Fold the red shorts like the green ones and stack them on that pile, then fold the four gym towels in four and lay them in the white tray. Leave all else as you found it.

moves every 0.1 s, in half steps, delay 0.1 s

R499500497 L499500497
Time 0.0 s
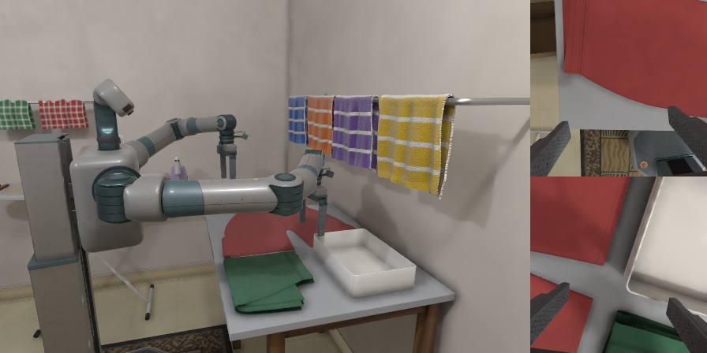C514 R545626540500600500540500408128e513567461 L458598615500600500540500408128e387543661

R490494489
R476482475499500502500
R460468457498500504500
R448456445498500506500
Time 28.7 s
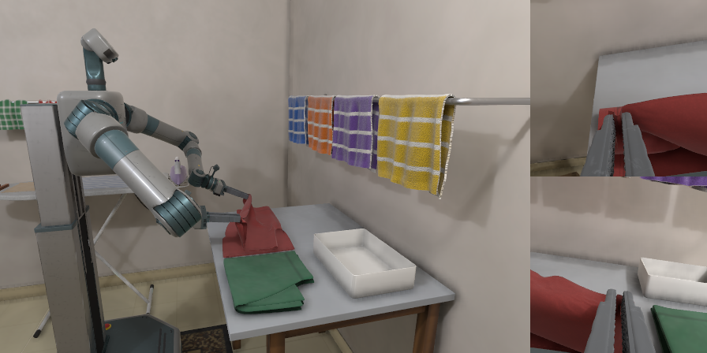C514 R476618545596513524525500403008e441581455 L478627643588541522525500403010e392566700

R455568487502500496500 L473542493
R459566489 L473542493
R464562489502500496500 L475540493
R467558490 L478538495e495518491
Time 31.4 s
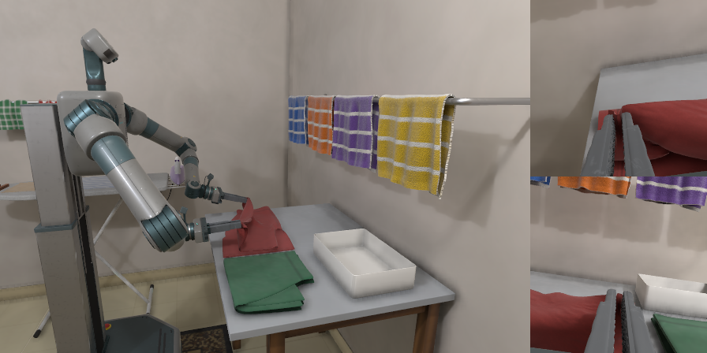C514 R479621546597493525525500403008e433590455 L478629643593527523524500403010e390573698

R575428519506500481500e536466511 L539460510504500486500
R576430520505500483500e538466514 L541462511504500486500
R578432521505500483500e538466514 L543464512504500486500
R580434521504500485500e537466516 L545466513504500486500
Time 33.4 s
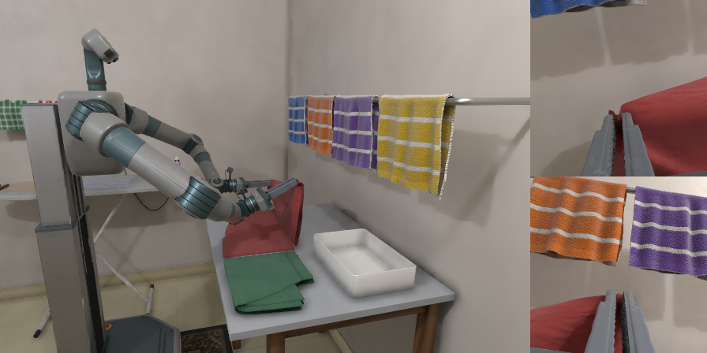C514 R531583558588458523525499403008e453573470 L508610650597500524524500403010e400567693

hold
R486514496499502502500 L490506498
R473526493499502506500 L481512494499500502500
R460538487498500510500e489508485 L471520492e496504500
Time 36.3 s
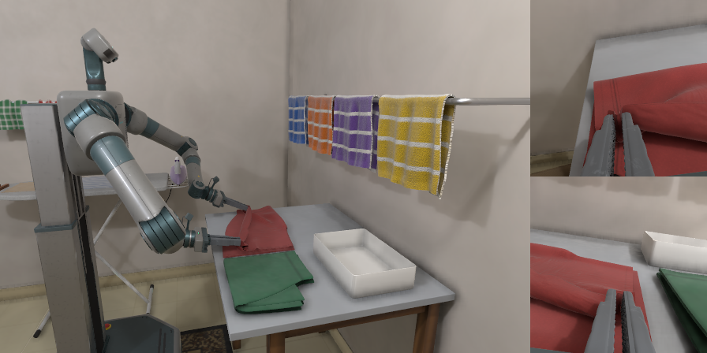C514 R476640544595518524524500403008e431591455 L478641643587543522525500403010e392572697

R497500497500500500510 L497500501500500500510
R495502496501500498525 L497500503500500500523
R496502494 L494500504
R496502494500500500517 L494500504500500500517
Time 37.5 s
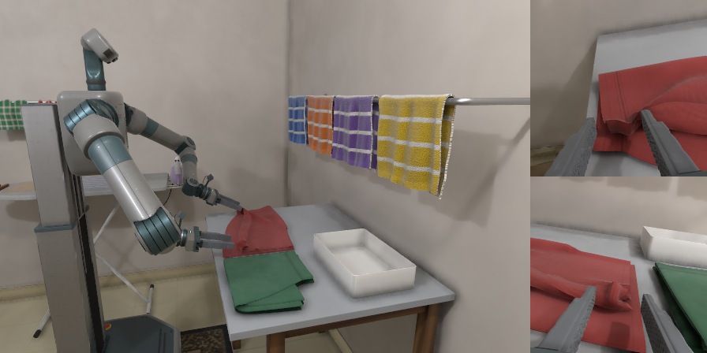C514 R468639540594523524525500403060e429590451 L468639642586546522525500403060e388571700

R440472483493500521500 L435472485496500514500e488480519
R444470484493500521500 L437470484496500514500e491480516
R452468486495500517500 L447472486496500514500
R460470492496500515500 L456474486497500512500
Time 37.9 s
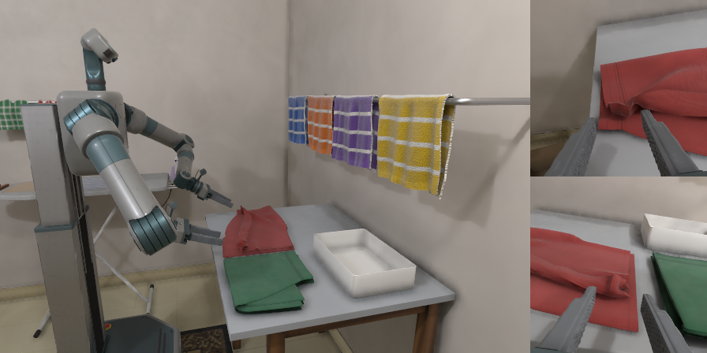C514 R458634537591535523525500403060e428588447 L457634640582554521525500403060e386569703

R475480493 L472482490
hold
hold
hold
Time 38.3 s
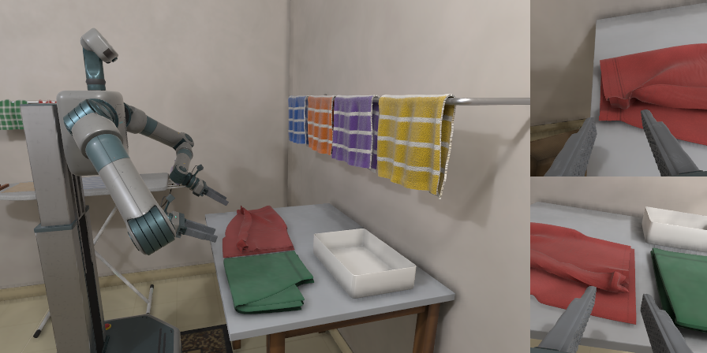C514 R454631537589540523525500403060e428587446 L453631638579557520525500403060e385567704

R507496505499502506506 L506498501499502506506
R510492511498504514513 L514496497497504512514
R519488517497504523500 L523492497497504518500
R522488520495504526509 L528494497494506524509
R527488523494506530500e549470528 L532492496495506526500e536442507
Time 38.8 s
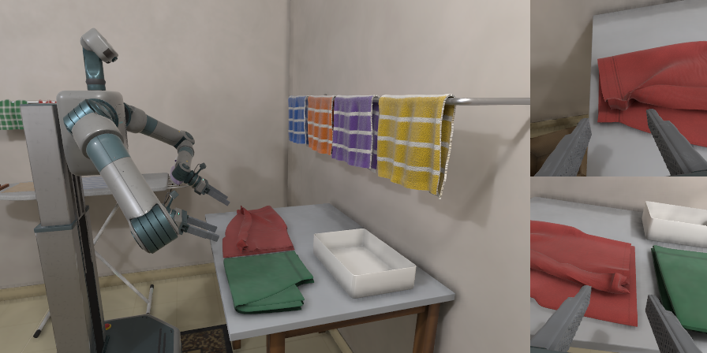C514 R456630538586546521523501403073e430586447 L455630638576562519523501403074e387564705

R528490525495506533510e555468534 L535494495494508528511e537436505
R531492529493506536500e558464538 L537494494496508531500
R533494529492506538511e558458538 L540496493495508533511
R537496531493508541500 L543496492494508534500
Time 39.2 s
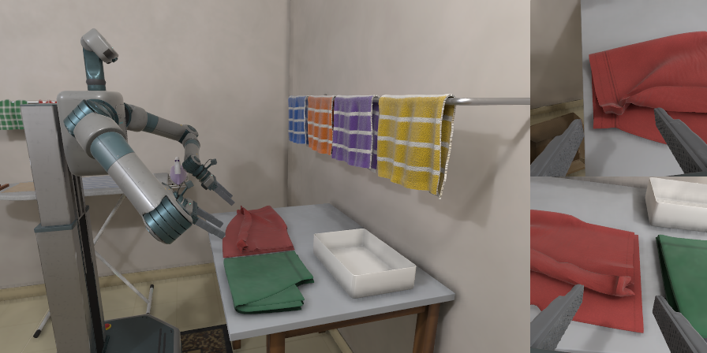C514 R461628542577562516520501402092e438581452 L461629638566574514519502402094e392555705

R538498534493508543511 L543500492493508536512
R540500534493508543500 L547502492493510536500
R540502534492508544511 L547502492491510535512
R541504537492508544500 L550502491491510537500
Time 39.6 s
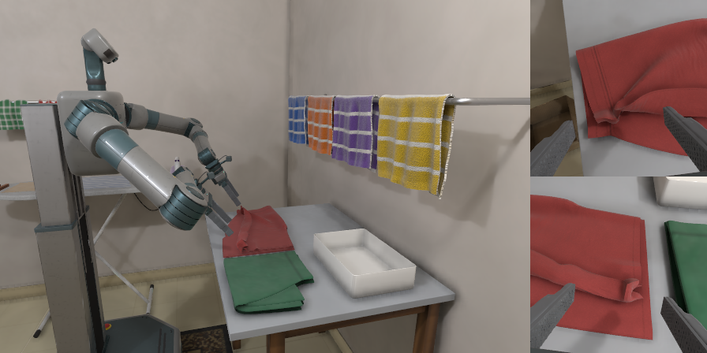C514 R468627548560579510515501401114e447575458 L468629636550586509514502401116e400545703

R543504538492508544504 L549502493492508538500
R545506541494508543500e542464555 L554506491495510537500e564462451
R550510541496510544500 L559512490498510536500e570472439
R555518545497510542500 L562520492498512534500
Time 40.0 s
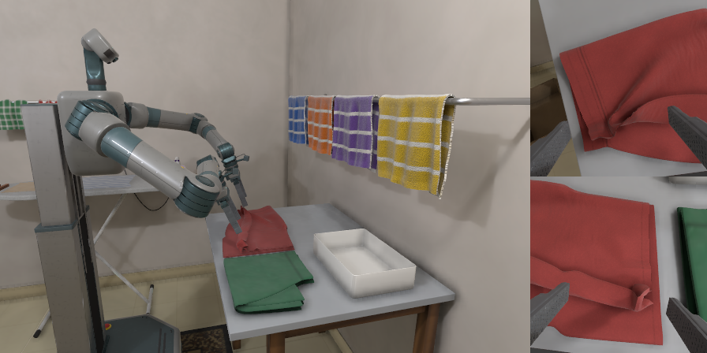C514 R475628553541591504510500401128e454569467 L476629635533594503508501400128e408538697

R556528546498510540500 L560528491498510534500
R552538542499510539500 L551534493497510532500
R541544535498508534500 L537538494498510530500
R525550524500508526500 L519544495498508521500
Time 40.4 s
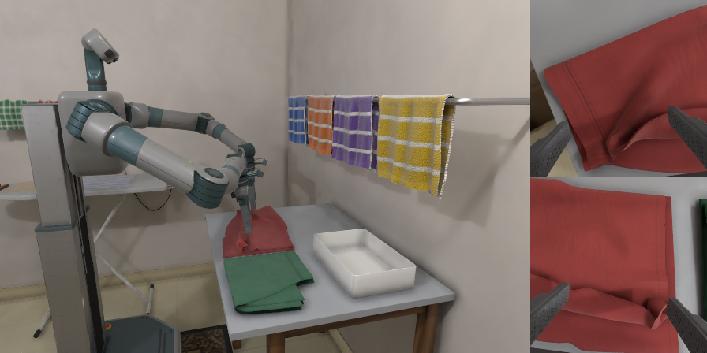C514 R485631561517599501504500400128e459567478 L487633634513599501502501400128e420538685

R510556513501504518500 L506550496499506513500
R501564503500502511500 L498558499
R496566498 L496560500501500503500
R488550497 L488546497
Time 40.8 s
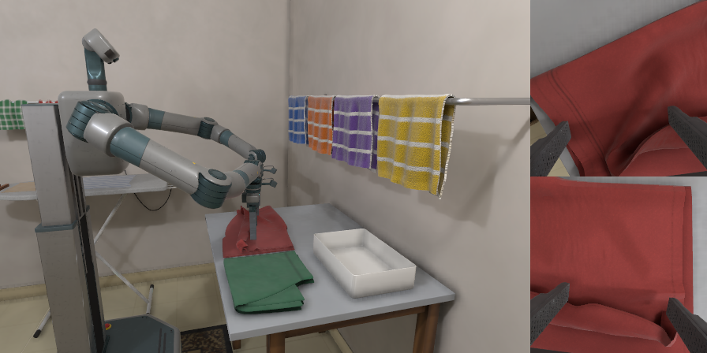C514 R489641564500600500500500400128e459570485 L491642633500600499497499400128e424544677

R478530495 L481524494e499506497
R473510493 L473508493501500498500e496494509
R465502489 L466500492
R460500487 L461500490
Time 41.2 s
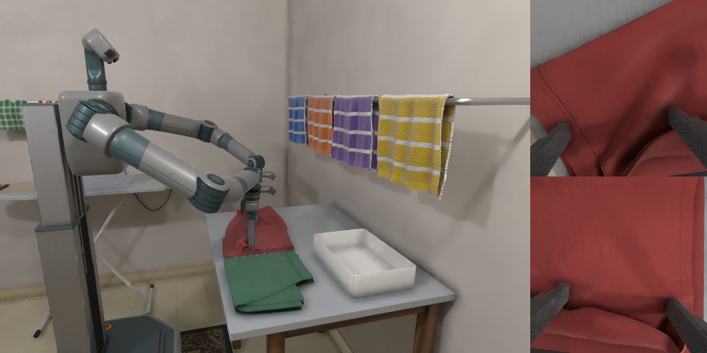C514 R487648564500600500501500400128e457573484 L489647633499600500497500400128e424547676

R455500487e496500479 L458500491
R454502487 L455502489
R452502486 L454502487
R448502484 L450502485
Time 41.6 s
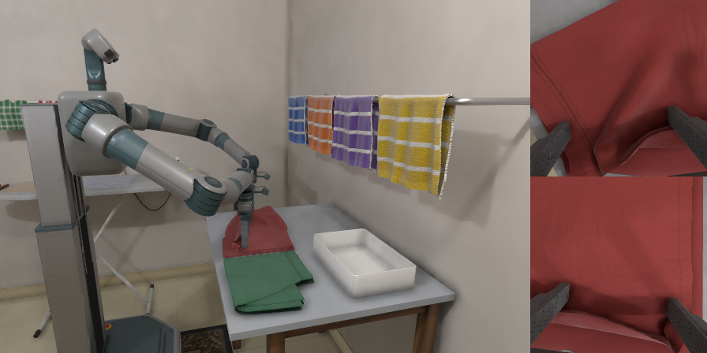C514 R480647562500600500501500400128e456574480 L482647631500600500497500400128e421546680

R446500483 L449500487
R444500483 L447500486
R445500485 L447500486e488492517
R448502484 L449502487e489492515
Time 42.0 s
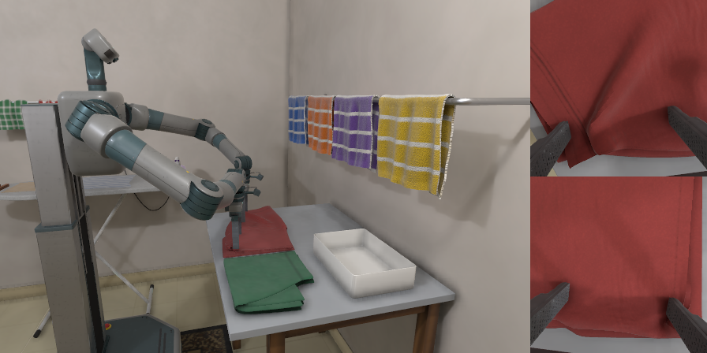C514 R472647560500600500501500400128e454576476 L475647629500600500497500400128e419546684

R448502484 L451502488e489492515
R450502485 L453502488
R452502486 L455502487
R455502487 L457500488
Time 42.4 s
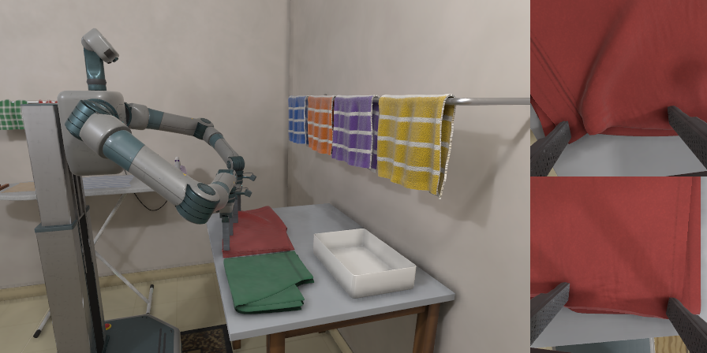C514 R463647557500600500501500400128e452578473 L466647627500600500497500400128e416545687

R460502487 L459502489
R464502489 L463502491
R469496491 L469498491
R475478493 L475478493
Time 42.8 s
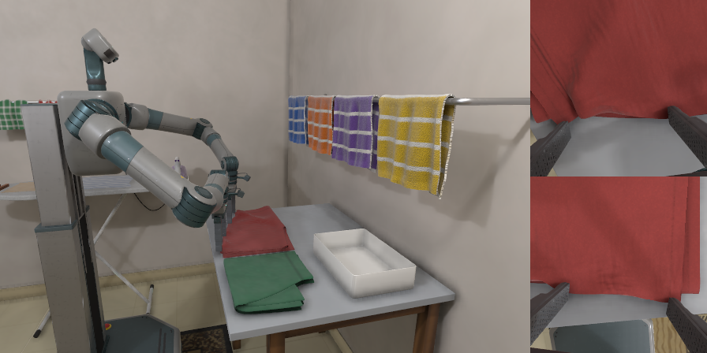C514 R456647555500600500500500400128e450579470 L459647625500600500497500400128e415546689

R480454496 L476456494
R486438496e520468500 L476438494e498456514
R488434497 L478436495
R491454496 L485454496
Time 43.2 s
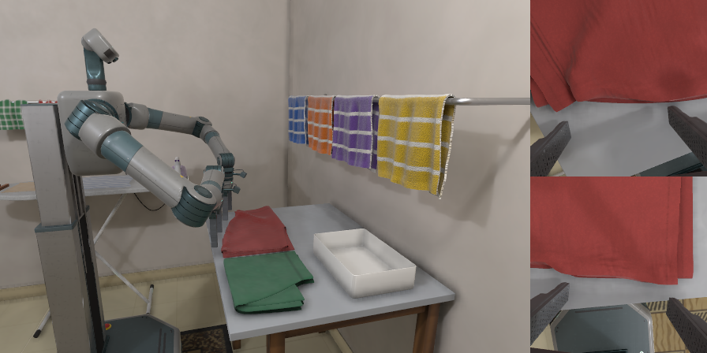C514 R452641554500600500500500400128e450577469 L455641624500600500497500400128e413542691

R494476498 L490476498
hold
L498500499
hold
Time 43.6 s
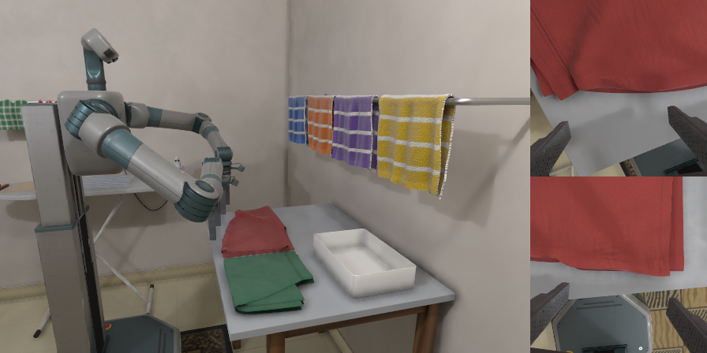C514 R451635554500600500500500400128e452574469 L453635624500600500497500400128e413538692

hold
B502502500
B509510500
B519520500
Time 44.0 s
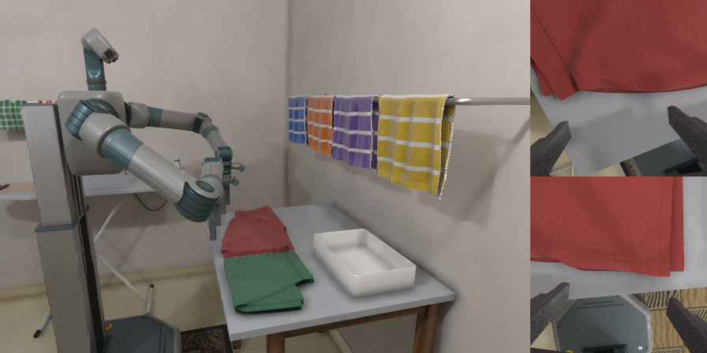C514 R452635554500600500501500400128e452574470 L453635624500600500497500400128e413538693

B528530501
B535538501
B540543501
B542545501
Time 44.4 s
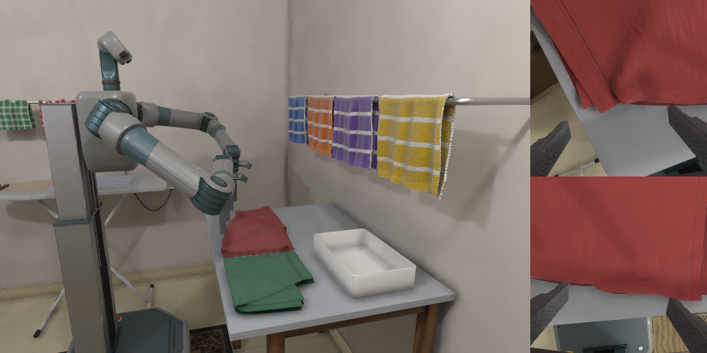C514 R461635571500600500501500400128e460575484 L462635641499600500497500400128e421539707

B540544501
B536540501
B531533501
B524525501
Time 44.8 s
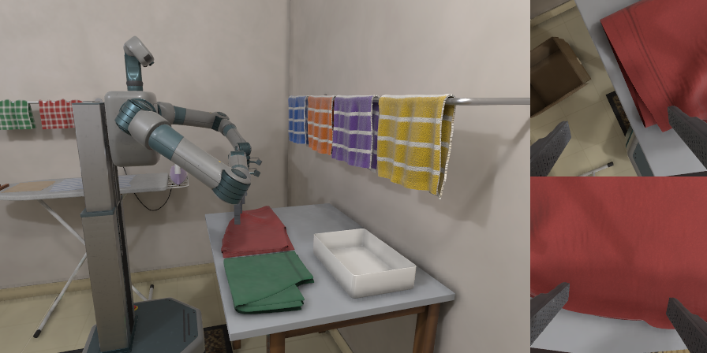C514 R473635594500600500501500400128e472574507 L474636664499600500498500400128e432538729

B514516501
hold
hold
hold
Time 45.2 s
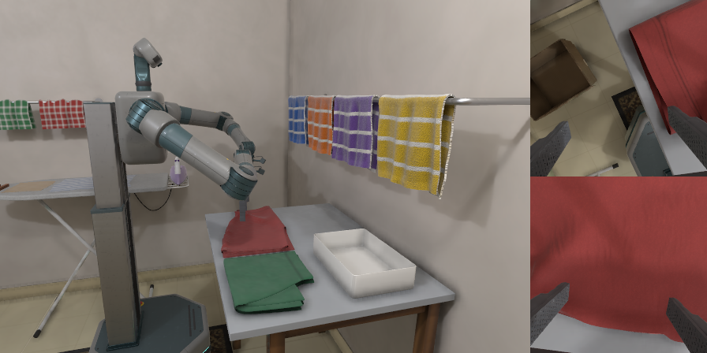C514 R476635601500600499501499400128e477574516 L477636671499600499498499400128e437538739

hold
hold
hold
hold
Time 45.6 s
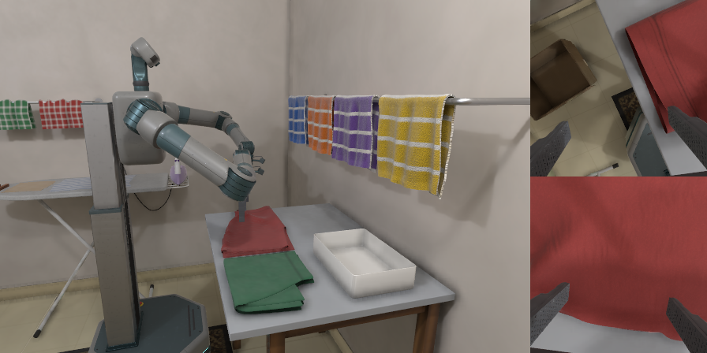C514 R476635600500600500501500400128e477574516 L477635670500600500498500400128e437538738

hold
hold
hold
hold
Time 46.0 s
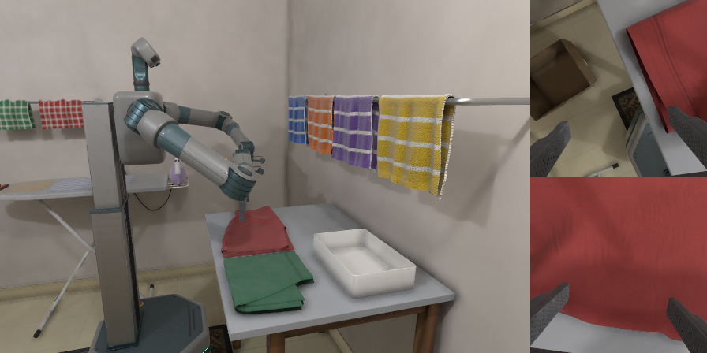C514 R476635600500600500501500400128e477574516 L477635670500600500498500400128e437538739

R502494525498498499492 L496494520500498500494
R505488550498494499481 L492488540500494500486
R508482577498490499500 L490478563500490500500
R508482593496488498487 L488476580500488500490
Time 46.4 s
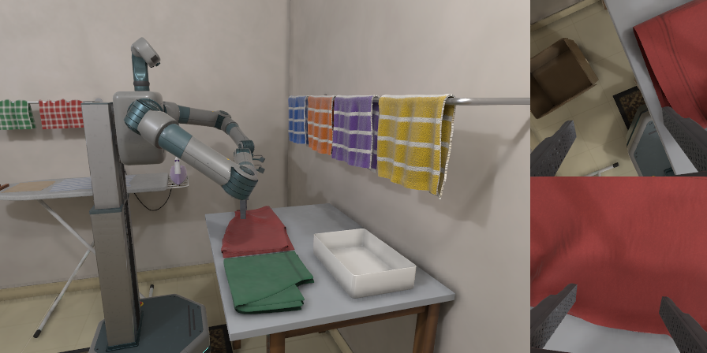C514 R477634605500600499503499400109e479575520 L476634674500600500500500400114e435538740

R512484603496488500500 L486470590500486500500
R514486608494488499486 L483468595500486500490e438468554
R517488612494486498500 L483466600500484500500e433464554
R515492611496486498487 L484466602500484500490
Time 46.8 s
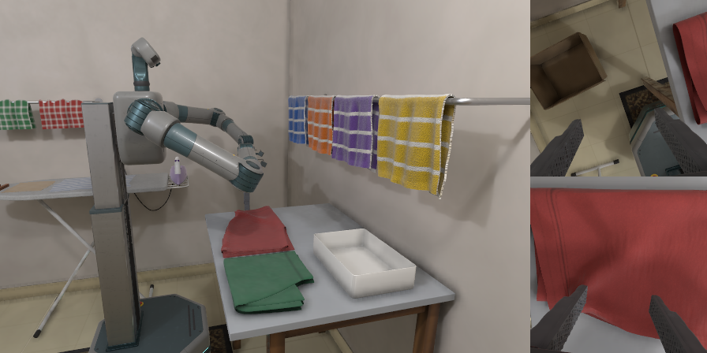C514 R479631622500600496510496401082e483574538 L475629689500600500508500400094e425534750

R517496607496486498500 L484466602500484500500
R520502600494486498492 L485466600502484501492
R520516591493488497500 L486468594502486501500
R520534580491488496495e489484602 L486470588502486501494
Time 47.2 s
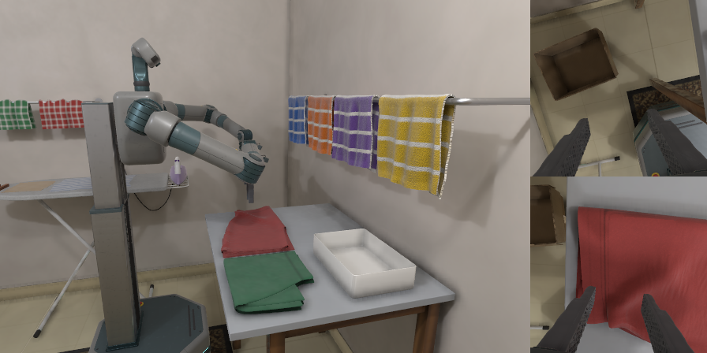C514 R483630639501600493518493402061e485571559 L473624705500600499516499401076e413529759

R517546566491490496500e486490590 L487474575500488500500
R517548553493492497500 L490476563501490498500
R510536533 L492486540
hold
